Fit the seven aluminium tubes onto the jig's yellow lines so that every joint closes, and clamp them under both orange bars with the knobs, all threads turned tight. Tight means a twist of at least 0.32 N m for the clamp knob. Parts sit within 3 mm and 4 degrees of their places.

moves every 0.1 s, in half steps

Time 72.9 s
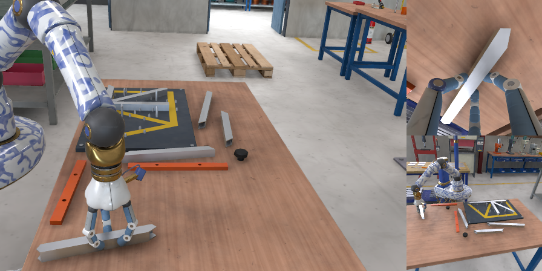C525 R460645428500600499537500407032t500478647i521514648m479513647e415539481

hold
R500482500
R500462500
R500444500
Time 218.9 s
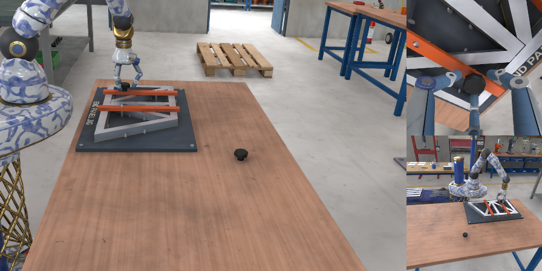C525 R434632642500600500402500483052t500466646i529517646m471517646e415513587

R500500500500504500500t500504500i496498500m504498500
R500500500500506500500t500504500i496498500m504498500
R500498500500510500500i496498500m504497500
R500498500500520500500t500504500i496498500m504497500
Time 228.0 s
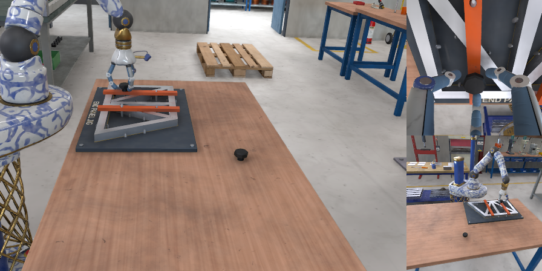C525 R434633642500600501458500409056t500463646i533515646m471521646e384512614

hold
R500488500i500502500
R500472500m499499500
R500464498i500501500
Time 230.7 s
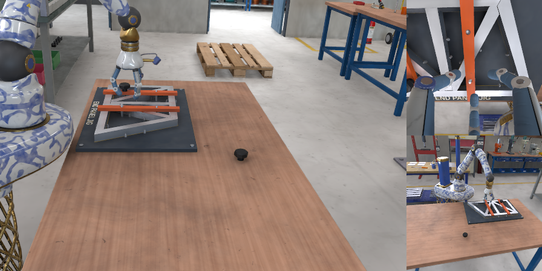C525 R447623594500600501458500409058t500463647i532518646m468518646e394508561

B469464499
B471466499
B474469500
R500500502 B478473500
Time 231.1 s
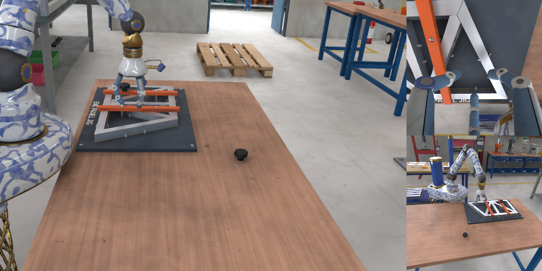C525 R453623574500600501458501409058t500463647i532518646m468518646e399508542

B480476499
B483480499
B488485500
B492491500
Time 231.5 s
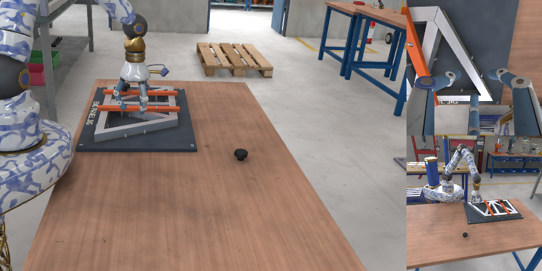C525 R456623563500600501458501409058t500463647i532518646m468518646e402508531

B496495500
hold
hold
hold
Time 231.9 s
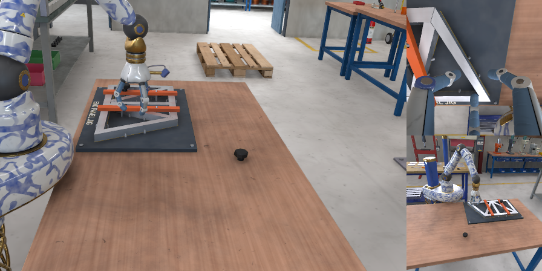C525 R456623562500600501458500409058t500463647i532518646m468518646e403508529

hold
hold
hold
R518500495500484500500
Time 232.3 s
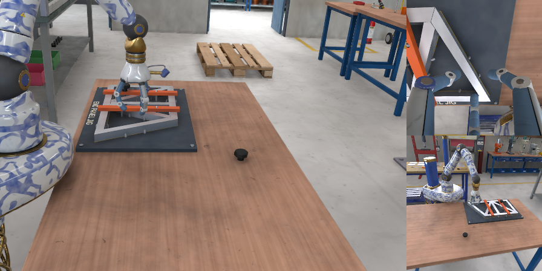C525 R457623562500600501459500409058t500463647i532518646m468518646e403508529

R540500488500466500500
R563500481500450500500
R581498476500436498500
R589498474500428498500
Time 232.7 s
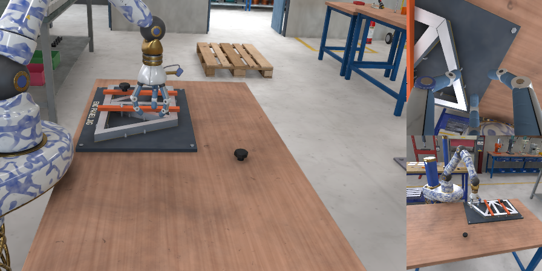C525 R472623557500600500500500400058t500463647i532518646m468518646e412510529

R591500474502424498500
R591500472502424498500
R593500472500424498500
R593500474500424498500
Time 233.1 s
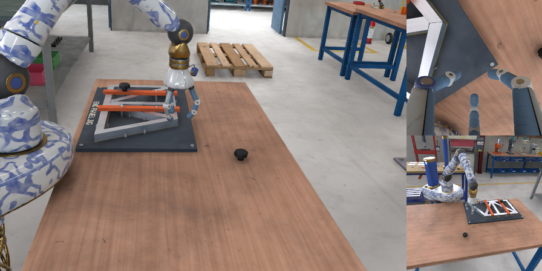C525 R492623551500600500556500417058t500463647i532518646m468518646e426515527

R593500474500422498500
R591500474500422498500
R591500474500424498500
R593500474502424498500
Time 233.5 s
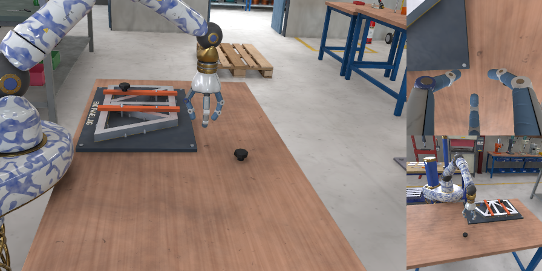C525 R513623545500600500593500462058t500463647i532518646m468518646e441523523

R593500472502424498500
R591500472500424498500
R589502474500424498500
R583512478500432498500
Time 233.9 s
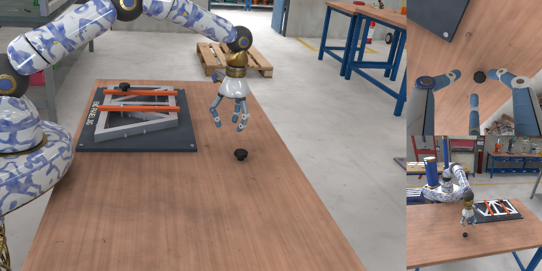C525 R533624538499600500598501519058t500463647i532518646m468518646e456537516

R571526481500442498500
R548540488500460498500
R526544493502480498500
R510536498502492498500
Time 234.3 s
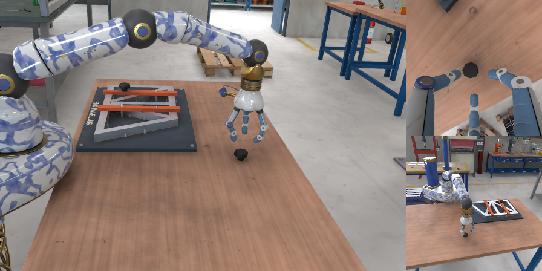C525 R541631536499600500590501543058t500463647i532518646m468518646e465552513

R502522500
R500510502
hold
hold
hold
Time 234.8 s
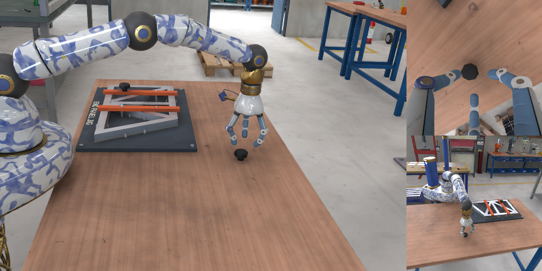C525 R542635536500600500590500544058t500463647i532518646m468518646e466554513

hold
R494516494498500500500
R489532488
R492536492
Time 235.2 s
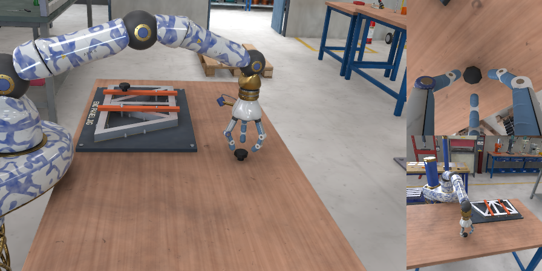C525 R540639534500600499590500544058t500463647i532518646m468518646e465553513

R496536496
R498530498
R500520498
R500510500
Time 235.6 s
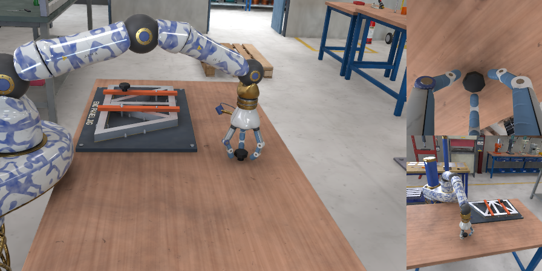C525 R540645534500600499590500544058t500463647i532518646m468518646e466555513

hold
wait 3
Rt500505500i496498500m504498500
hold
Rt500505500i496498500m504498500
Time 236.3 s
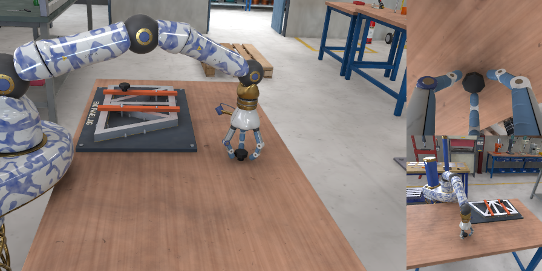C525 R540645534500600499590500544051t500467647i530517646m471517646e466556513

Rt500505500i496498500m504497500
Rt500505500i496498500
Rt500505500i496498500m504498500
Rt500505500i496498500m504498500
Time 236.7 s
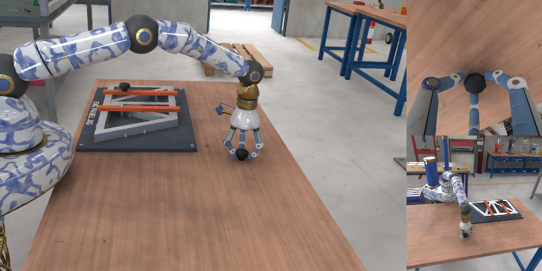C525 R540645534500600499590500544042t500473647i526515647m475515646e466556513

Rt500501500i500499500m501499500
Rt500513495i484490493m515491493
Rt500525487i469482481m530482481
Rt500534479i460477469m539477470
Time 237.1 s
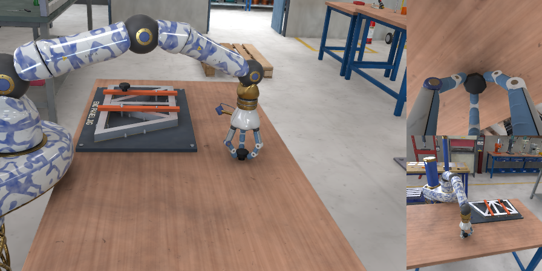C525 R540645534500600499590500544036t500476646i524514646m477513645e466556513

Rt500533480i461477470m538478471
R500488500t500531481i461477471m538478472
R500468500t500531482
R498450500
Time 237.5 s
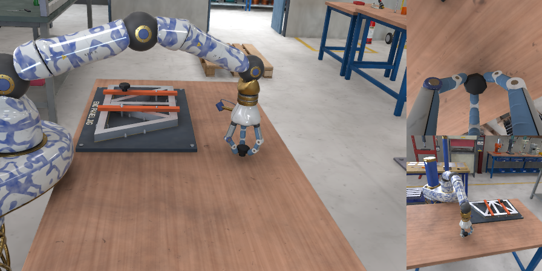C525 R540641534500600499590500544036t500477645i523514646m477514645e466554513

R498436500500498500500
R492430504500492500500
R482430511500482500500
R467442521498464500500
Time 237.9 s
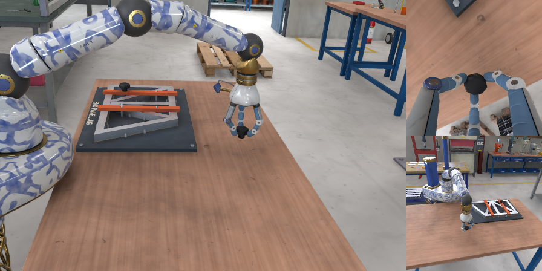C525 R537626536501600499584500554036t500477645i523514646m477514645e462545513

R447464532498446500500
R436482539500434500500
R432492541500428502500
R432498541498428502500
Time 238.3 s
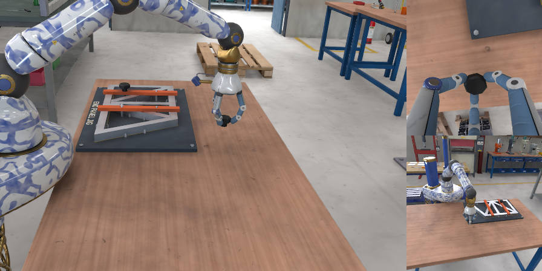C525 R523622544501600499547500588036t500477645i523514646m477514645e454532514

R430500541500428500500
R430500541500428500500
R432500541500428500500
R432500543500428502500
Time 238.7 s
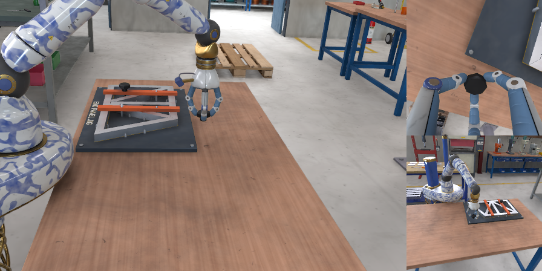C525 R508623554501600500493500600036t500477645i523514646m477514645e447524514

R432498541498428502500
R432498541498428500500
R430500541500426500500
R432500539500428502500
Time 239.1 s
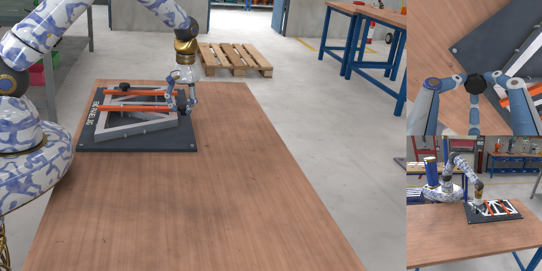C525 R493623563502600499440501580036t500477645i523514646m477514645e442519514

R432500539500428502500
R432500543500428500500
R432500541500428500500
R430500541500428502500i461476470m539479472
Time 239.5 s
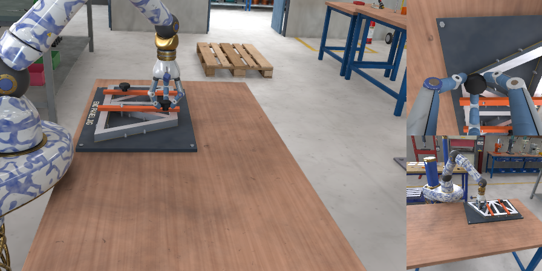C525 R478623573501600500407501536036t500477645i523514646m477514645e438517515

R430498541500428502500
R432498541500428502500
R434500539500428500500
R434500541500428500500
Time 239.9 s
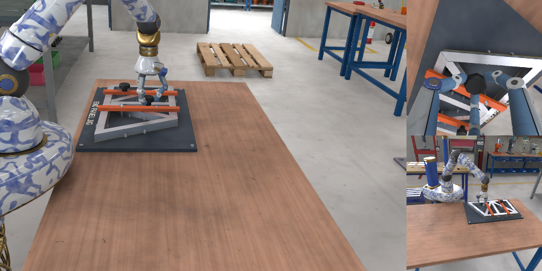C525 R464623581501600500401501487036t500477645i524514646m478514645e436517518

R430500541500428502500
R432500539500430502500
R434500539500430500500
R436500539500432500500
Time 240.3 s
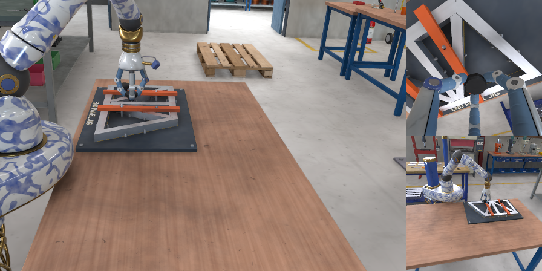C525 R447623592501600500427500432036t500477645i524514646m478514645e436518522

R441500535500440502500
R453508528500450502500
R467522519502464500500
R479528513502480500500
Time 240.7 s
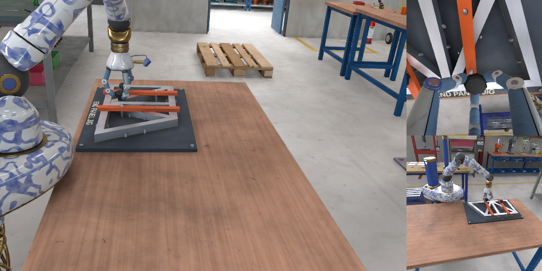C525 R438626597500600500454500411036t500477645i524514646m478514645e436521527

R492522504500492502500
R498514500
R500506500500500500500
hold
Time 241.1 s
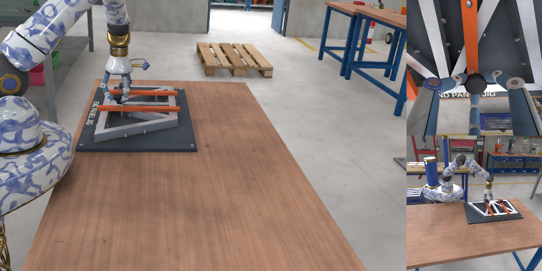C525 R437629598500600500456499410036t500477645i524514646m478514645e437523529

hold
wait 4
R504500504500500498500
R506502510
R506502510
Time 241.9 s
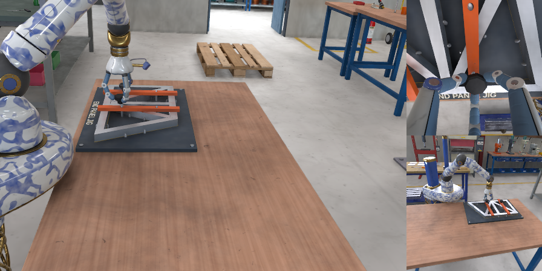C525 R438629598501600500456500410036t500477645i524514646m478514645e437524529

R506502506498500498500
hold
hold
hold
hold
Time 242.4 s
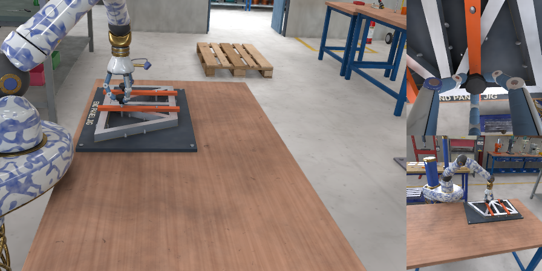C525 R439629599501600499456499410036t500477645i524514646m478514645e437525530

hold
R500500500
R500504500
R500508500500500502500
R500508500
R500508500t500530483i460477469m538478472
